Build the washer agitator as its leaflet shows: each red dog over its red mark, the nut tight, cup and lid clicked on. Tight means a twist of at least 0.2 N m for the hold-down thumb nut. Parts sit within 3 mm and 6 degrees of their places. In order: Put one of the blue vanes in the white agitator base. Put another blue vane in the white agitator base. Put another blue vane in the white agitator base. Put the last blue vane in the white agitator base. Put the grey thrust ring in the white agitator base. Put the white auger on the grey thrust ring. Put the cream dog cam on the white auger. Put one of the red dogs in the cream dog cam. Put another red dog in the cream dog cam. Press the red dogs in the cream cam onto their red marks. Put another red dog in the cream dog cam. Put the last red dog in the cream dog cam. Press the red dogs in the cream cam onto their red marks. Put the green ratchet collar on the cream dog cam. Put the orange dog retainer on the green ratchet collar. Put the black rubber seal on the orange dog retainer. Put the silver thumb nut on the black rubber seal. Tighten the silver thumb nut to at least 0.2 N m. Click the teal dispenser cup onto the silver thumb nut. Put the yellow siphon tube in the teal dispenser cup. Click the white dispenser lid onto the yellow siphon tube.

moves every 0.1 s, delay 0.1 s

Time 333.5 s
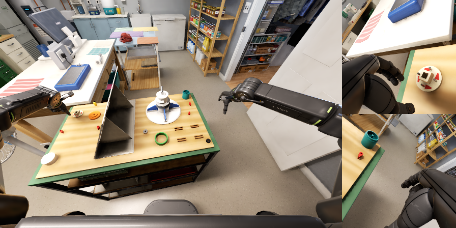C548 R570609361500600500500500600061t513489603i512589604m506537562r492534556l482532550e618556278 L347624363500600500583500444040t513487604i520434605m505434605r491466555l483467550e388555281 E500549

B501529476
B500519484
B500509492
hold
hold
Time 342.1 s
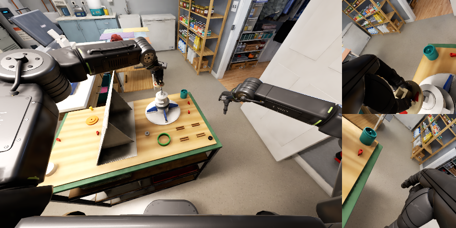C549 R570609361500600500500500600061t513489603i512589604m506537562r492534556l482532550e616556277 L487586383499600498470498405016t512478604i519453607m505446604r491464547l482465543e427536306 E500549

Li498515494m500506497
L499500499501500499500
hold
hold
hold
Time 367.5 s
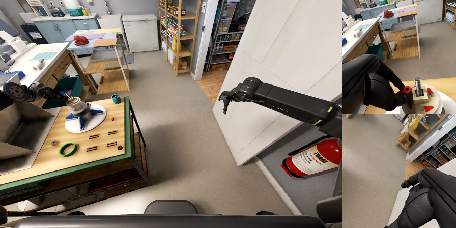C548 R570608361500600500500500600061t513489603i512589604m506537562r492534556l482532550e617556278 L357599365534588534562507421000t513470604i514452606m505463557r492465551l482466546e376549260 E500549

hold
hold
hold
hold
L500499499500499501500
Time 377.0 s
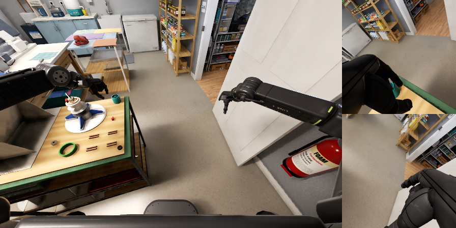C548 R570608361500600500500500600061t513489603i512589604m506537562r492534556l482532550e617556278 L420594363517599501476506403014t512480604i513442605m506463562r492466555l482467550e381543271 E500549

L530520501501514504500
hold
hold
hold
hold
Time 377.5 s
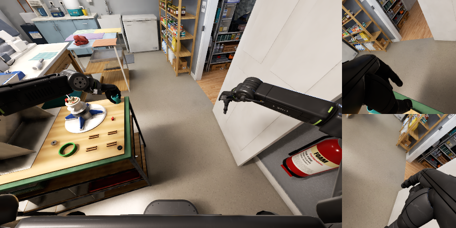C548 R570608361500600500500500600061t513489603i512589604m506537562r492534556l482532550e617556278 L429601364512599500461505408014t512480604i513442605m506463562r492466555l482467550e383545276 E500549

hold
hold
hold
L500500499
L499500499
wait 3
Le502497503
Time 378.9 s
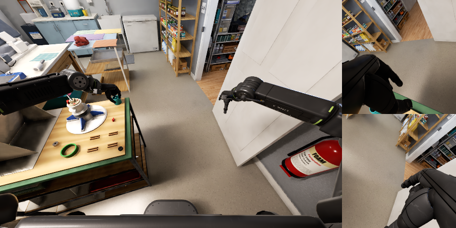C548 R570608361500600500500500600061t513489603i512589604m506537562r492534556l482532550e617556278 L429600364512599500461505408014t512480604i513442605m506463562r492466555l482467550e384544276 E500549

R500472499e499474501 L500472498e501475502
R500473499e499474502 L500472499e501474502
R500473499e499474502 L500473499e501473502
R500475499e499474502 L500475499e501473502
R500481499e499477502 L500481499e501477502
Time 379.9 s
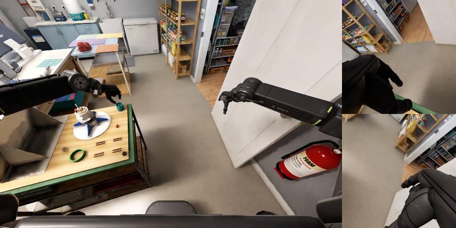C548 R570609361500600500500500600061t513489603i512589604m506537562r492534556l482532550e617556278 L429601364512599500461505408014t512480604i513442605m506463562r492466555l482467550e384544276 E500549

hold
B500502500
B500508500
B499517500
B498526500
B498535499
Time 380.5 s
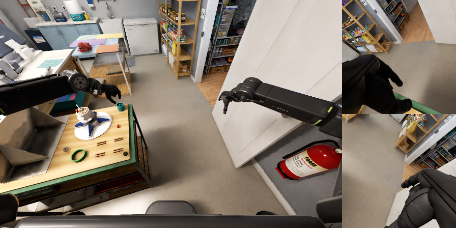C548 R569609361500600500500500600061t513489603i512589604m506537562r492534556l482532550e613556278 L428601364512599500461505408014t512480604i513442605m506463562r492466555l482467550e380544275 E500549

B497542499
B497549500
B497555500
B496559499
R499499499 L499500499 B496561499
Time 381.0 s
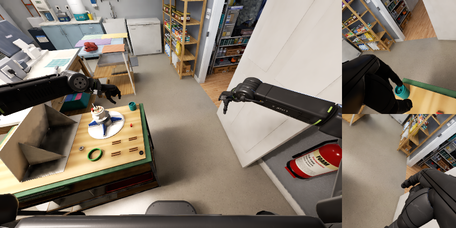C548 R570609361500600500500500600061t513489603i512589604m506537562r492534556l482532550e613556277 L428601364512599500461505408014t512480604i513442605m506463562r492466555l482467550e380544276 E500549

B496563499
B496563499
B496561499
B497557500
B497553500
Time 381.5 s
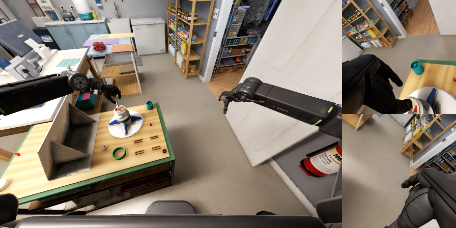C548 R570608361500600500500500600061t513489603i512589604m506537562r492534556l482532550e614556278 L429601364513599500461505408014t512480604i513442605m506463562r492466555l482467550e381544276 E500549

B497548500
B497541499
B498533499
B499525500
B499515500
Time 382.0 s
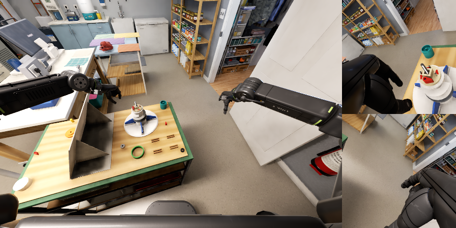C548 R571608361501600500500500600061t513489603i512589604m506537562r492534556l482532550e617556278 L429601364513599500461505408014t512480604i513442605m506463562r492466555l482467550e384544276 E500549

B499506500
hold
hold
hold
hold
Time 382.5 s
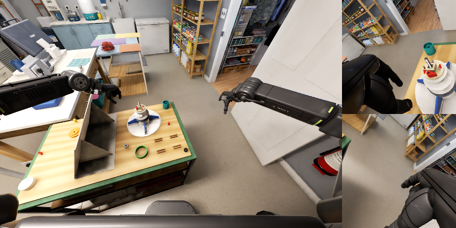C548 R570609361500600500500500600061t513489603i512589604m506537562r492534556l482532550e616556278 L429601364512599500461505408014t512480604i513442605m506463562r492466555l482467550e383544276 E500549

hold
L518506500501507502500
L538513501502514505500
L554518502503519506500
L559520503503520507500e526503532
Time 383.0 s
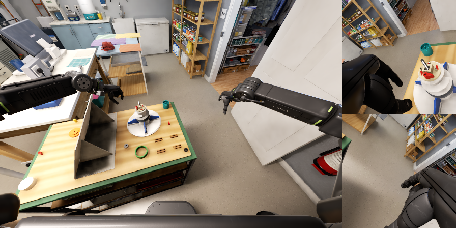C548 R570608361500600500500500600061t513489603i512589604m506537562r492534556l482532550e617556278 L435604365510600500453505412014t512480604i513442605m506463562r492466555l482467550e387545281 E500549

L560521503504521507500e530503534
L559521502504521507500
L559521502505522506500
L558521502505521505500
L556525501506521505500
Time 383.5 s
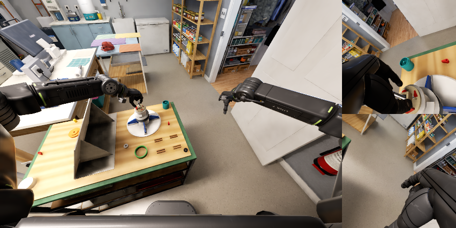C548 R570609361500600500500500600061t513489603i512589604m506537562r492534556l482532550e617556278 L461613367500600505427503432014t512480604i513442605m506463562r492466555l482467550e399547294 E500549

L553529501506521505500e537518527
L549536501506521505500e537523523
L544541501507522505500e538528521
L541545500507521504500
L539547500507521503500
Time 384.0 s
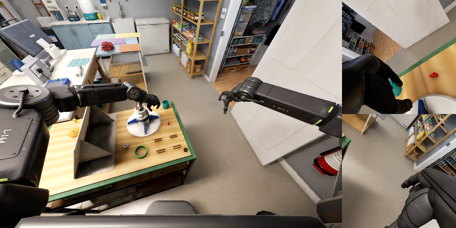C548 R570608361500600500500500600061t513489603i512589604m506537562r492534556l482532550e616556278 L479626368495599512411501454014t512480604i513442605m506463562r492466555l482467550e414556303 E500549

L537549500507521503500
L535549500508520503500
L529547499507517502500
L522542499505513501500
L512530498
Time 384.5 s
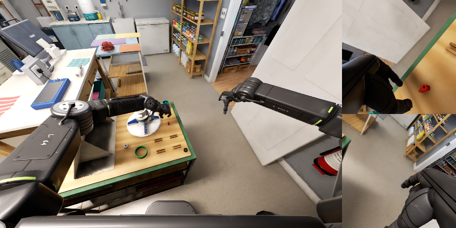C548 R570609361500600500500500600061t513489603i512589604m506537562r492534556l482532550e616556277 L493645369496597522402500480014t512480604i513442605m506463562r492466555l482467550e428574305 E500549

L505516498502503500500
hold
hold
hold
hold
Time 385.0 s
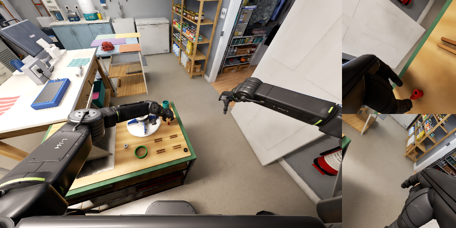C548 R570609361500600500500500600061t513489603i512589604m506537562r492534556l482532550e616556278 L496651369497597525401500485014t512480604i513442605m506463562r492466555l482467550e431578305 E500549

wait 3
L498499499
hold
hold
L499499498
hold
hold
L500501498501501501500
L501505498
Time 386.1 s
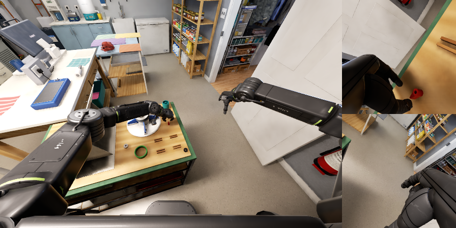C548 R570609361500600500500500600061t513489603i512589604m506537562r492534556l482532550e616556278 L495651369496597525401500485014t512480604i513442605m506463562r492466555l482467550e431578305 E500549

L501512498
L500518498501500500500
L499520498501500500500
L499517498
L499511498
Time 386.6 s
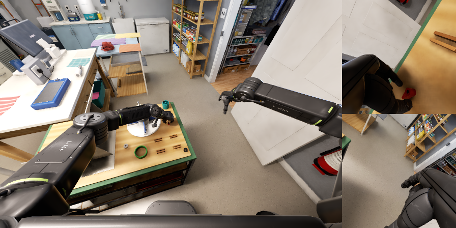C548 R570609361500600500500500600061t513489603i512589604m506537562r492534556l482532550e616556278 L496658369496597526401500486014t512480604i513442605m506463562r492466555l482467550e434582303 E500549

hold
hold
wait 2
Lt500495500i500503500
hold
Lt500495500i500503500
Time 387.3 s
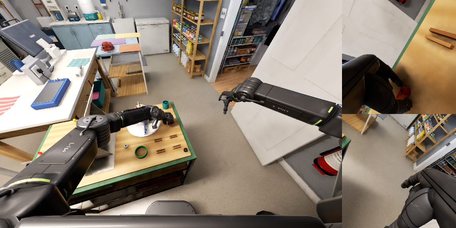C548 R570609361500600500500500600061t513489603i512589604m506537562r492534556l482532550e616556278 L496660369496596526401500485012t512478604i513443605m506463562r492466555l482467550e434583303 E500549

Lt500496500i500503500
Lt500496500i500503500
Lt500496500i500503500
Lt500496500i500503500
Lt500496500i500504500
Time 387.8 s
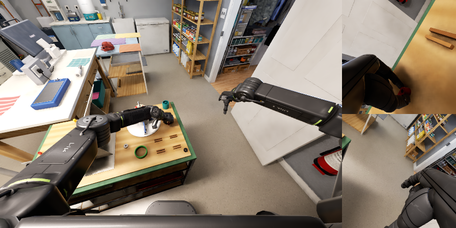C548 R570609361500600500500500600061t513489603i512589604m506537562r492534556l482532550e616556278 L496660369496596526401500485004t513472605i513447605m506463562r492466555l482467550e434583303 E500549

Lt500498499i500501499
Lt501495498i501504498m500500498r500500498l501500499
Lm500500497l501500498
Li501505499r500500497
Lt500495499m500500497l500500498
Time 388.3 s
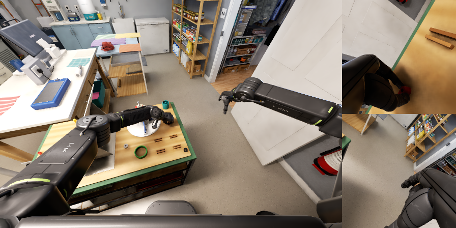C548 R570609361500600500500500600061t513489603i512589604m506537562r492534556l482532550e616556278 L496660369496596526401500485001t513470604i513448605m506463560r492466553l483467548e434583303 E500549

Lr500500498l500500498
L499497500m500500497
L496489505500499500500i500505499r500499498l500499499e501492503
L492479512500497500500l500499499
L484471524500494500500
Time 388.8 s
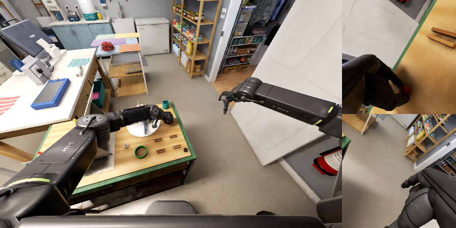C548 R570609361500600500500500600061t513489603i512589604m506537562r492534556l482532550e616556278 L495657370496596526401500484001t513470604i513448605m506463556r492466550l482466546e434581304 E500549

L477466535500491500500
L471464542500489500500
L468463543500488500500
L464461537500488500500
L459459529500488500500
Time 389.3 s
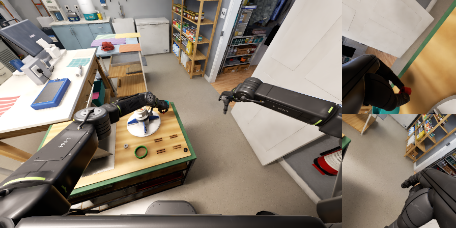C548 R570609361500600500500500600061t513489603i512589604m506537562r492534556l482532550e616556277 L482641387492597524405500469001t513470604i513449605m506463556r492466550l482466546e436576306 E500549

L454456521500488500500e480475502
L450455514501488500500e470472502
L449455511501488500500
L449455509500488500500
L451458504500488499500
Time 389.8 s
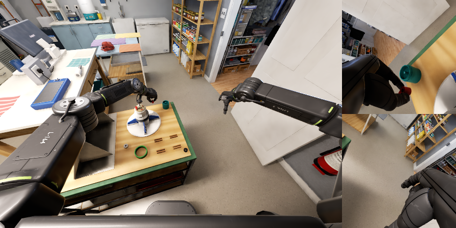C548 R570609361500600500500500600061t513489603i512589604m506537562r492534556l482532550e617556277 L465626394488596523411500455001t513470604i513449605m506463556r492466550l482466546e425565306 E500549

L454462497500488500500
L462472480500488500500
L471482464500488500500e450470477
L480496456500490499500
L488507457499493499500
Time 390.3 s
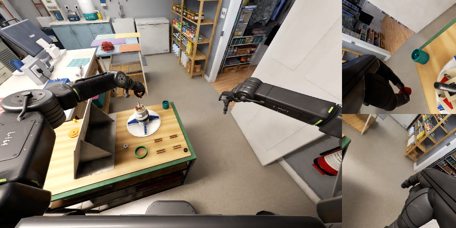C548 R570609361500600500500500600061t513489603i512589604m506537562r492534556l482532550e617556277 L450615386484596522419500441001t513470604i513449605m506463556r492466550l482466546e407554299 E500549

L494510470499496499500
L498507483
L500503493499499500500
hold
hold
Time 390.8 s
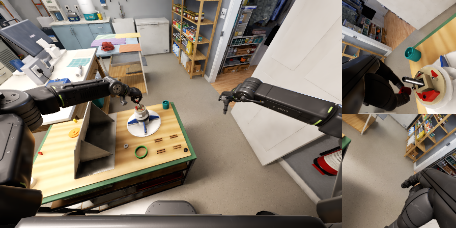C548 R570609361500600500500500600061t513489603i512589604m506537562r492534556l482532550e617556278 L449618379484597520422500438001t513470604i513449605m506463556r492466550l482466546e401552295 E500549

hold
hold
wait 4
L502500498501500500500
L503501497502500500500
L504501496503500500500
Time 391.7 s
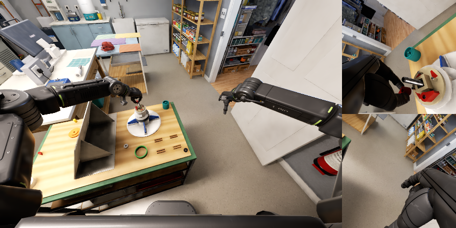C548 R570609361500600500500500600061t513489603i512589604m506537562r492534556l482532550e617556278 L449618379484597521422500438001t513470604i513449605m506463556r492466550l482466546e401552295 E500549

L504501496
hold
L502500497
hold
hold
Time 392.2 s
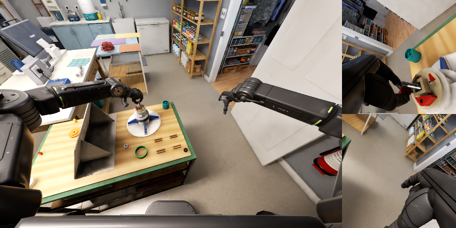C548 R570609361500600500500500600061t513489603i512589604m506537562r492534556l482532550e617556278 L450619378484596523422502438001t513470604i513449605m506463556r492466550l482466546e401552295 E500549

hold
L499500499501499499500
L499501499
L499504498501499499500
L499506498
L500508498
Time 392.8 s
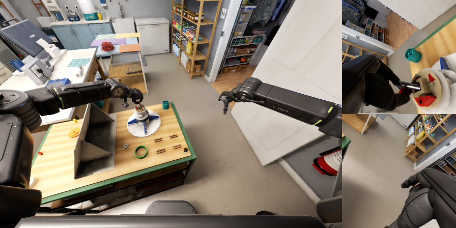C548 R570609361500600500500500600061t513489603i512589604m506537562r492534556l482532550e617556278 L450619378485596523423503437001t513470604i513449605m506463556r492466550l482466546e401552295 E500549

L500509499
hold
hold
hold
L500500498
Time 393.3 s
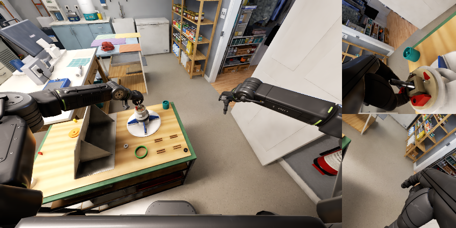C548 R570609361500600500500500600061t513489603i512589604m506537562r492534556l482532550e617556278 L450622378485596523423503437001t512470604i513449605m506463556r492466550l482466546e401554295 E500549

hold
hold
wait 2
L501499498
hold
L502499498
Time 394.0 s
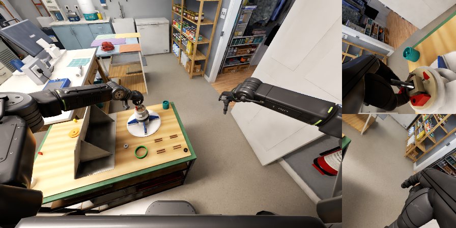C548 R570609361500600500500500600061t513489603i512589604m506537562r492534556l482532550e617556278 L450622378485596524423503437001t512470604i513449605m506463556r492466550l482466546e401554295 E500549

hold
Lt502496499
hold
hold
Li500504499m500500501
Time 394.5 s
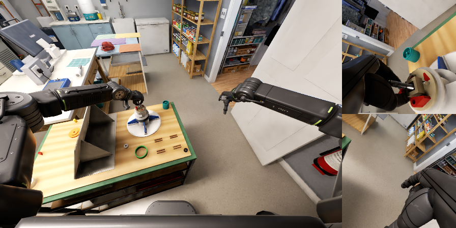C548 R570609361500600500500500600061t513489603i512589604m506537562r492534556l482532550e617556278 L451622378485596524423503437001t512470604i513449605m506463556r492466550l482466546e401554295 E500549

Lt502496499
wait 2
Lt501498499i500502499
Lt499500500i500501500
Lt500501500i500499500
Lt501502500i500498500
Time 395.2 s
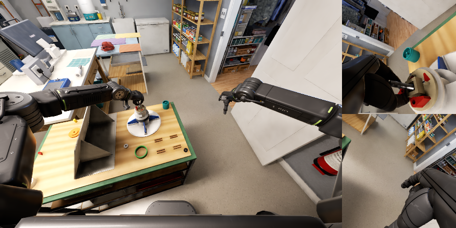C548 R570609361500600500500500600061t513489603i512589604m506537562r492534556l482532550e617556278 L451622378485596524423503437003t511471604i513448605m506463557r492466550l482466546e401554295 E500549

L500499498t501502500i500497500
Lt501503500i500497500
Lt501509500i500494500m500500502r500500502l500500501
Lt502510500i500496500m500501503r500501502l500500502
Lt502509500r500501503l500500502
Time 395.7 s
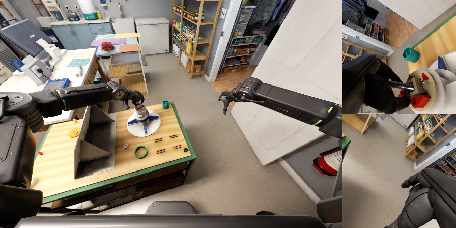C548 R570609361500600500500500600061t513489603i512589604m506537562r492534556l482532550e617556278 L451622378485596523423503437014t512479604i513442605m506463559r492466552l482466547e401554295 E500549

Lt501503500m499500503
Lt500499500r500500502l500500501
L499498499l500500501
L497498500m500500501r500500502l500501502
L493499502
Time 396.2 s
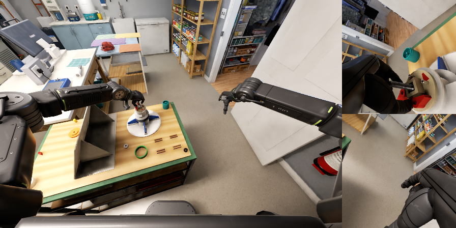C548 R570609361500600500500500600061t513489603i512589604m506537562r492534556l482532550e617556278 L450622378485596524423503437016t513481604i513441605m505464562r492467555l482467549e401553295 E500549

L490500502
L488500501
L488500498
L488499495
L490499493e494498495
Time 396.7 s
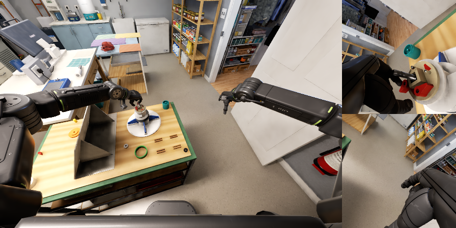C548 R570609361500600500500500600061t513489603i512589604m506537562r492534556l482532550e617556278 L446622379485596524423503437015t513481604i513441605m505464562r492467555l482467550e400554294 E500549

L492499492e495497496
L494499491
L495499491
L497499493
L498499494
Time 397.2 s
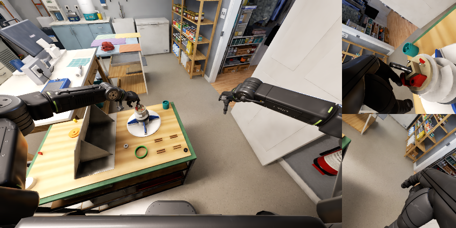C548 R570609361500600500500500600061t513489603i512589604m506537562r492534556l482532550e617556278 L444622376485596524423503437015t513481604i513441605m505464562r492467555l482467550e397553292 E500549

hold
hold
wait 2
L499499499
L498498499
L498493499
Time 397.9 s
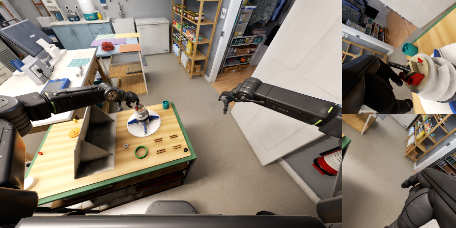C548 R570609361500600500500500600061t513489603i512589604m506537562r492534556l482532550e617556278 L443622375485596524423503437015t513481604i513441605m505464562r492467555l482467550e396553291 E500549

L498487499
L499479499
L500474499
L500478498
hold
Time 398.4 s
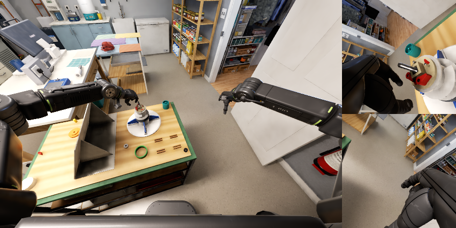C548 R570609361500600500500500600061t513489603i512589604m506537562r492534556l482532550e617556278 L443615376485596524423503437015t513481604i513441605m505464562r492467555l482467550e395550290 E500549

hold
hold
hold
L500500499495498496500
L500501498490497492500
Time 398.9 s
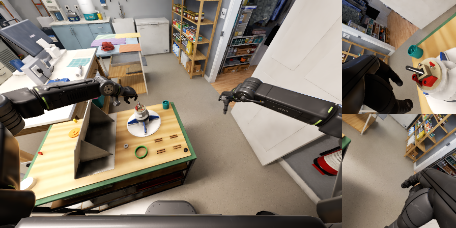C548 R570609361500600500500500600061t513489603i512589604m506537562r492534556l482532550e617556278 L443613376486596522423503436015t513481604i513441605m505464562r492467555l482467550e395550290 E500549

L499502498486496489500
L499503498484495487500
L499502498484495487500
L500502497484495487500
L501503496485496487500
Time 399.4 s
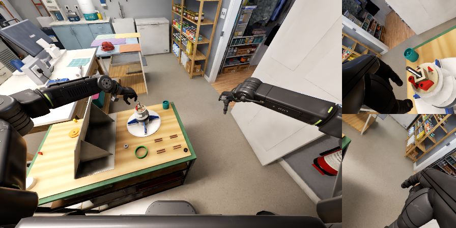C548 R570609361500600500500500600061t513489603i512589604m506537562r492534556l482532550e617556278 L443615375499600503427502431015t513481604i513441605m505464562r492467555l482467550e397554292 E500549

L501504496486496488500
L501508493490497492500
L502512491e503507503
L502510492e501502501
hold
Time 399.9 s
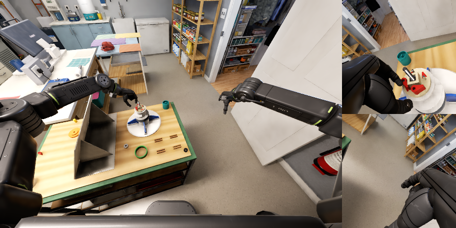C548 R570608361500600500500500600061t513489603i512589604m506537562r492534556l482532550e617556277 L444618372512599488430500428015t513481604i513441605m505464562r492467555l482467550e399557293 E500549

hold
hold
hold
L500500498
L500501498500500499500
L499503498
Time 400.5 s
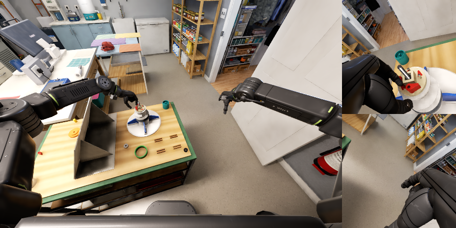C548 R570609361500600500500500600061t513489603i512589604m506537562r492534556l482532550e617556278 L444619371512598488430500428015t513481604i513441605m505464562r492467555l482467550e399557293 E500549

L499503498
hold
L499501499
L499501500
L499501501
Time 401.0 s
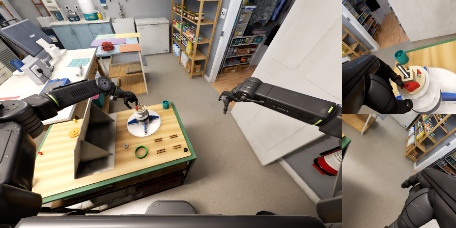C548 R570609361500600500500500600061t513489603i512589604m506537562r492534556l482532550e617556278 L444620372513598488430500428015t513481604i513441605m505464562r492467555l482467550e399558293 E500549

L499501502i499500500
Li499500500
L499501501
hold
hold
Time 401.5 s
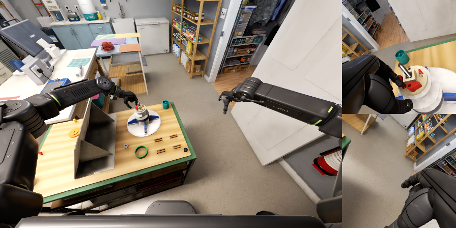C548 R570609361500600500500500600061t513489603i512589604m506537562r492534556l482532550e617556278 L443620373513598488430501428015t513481604i513443605m505464562r492467555l482467550e399559294 E500549

Li499498501
hold
hold
L499500498i499497500
L499499497499501501500
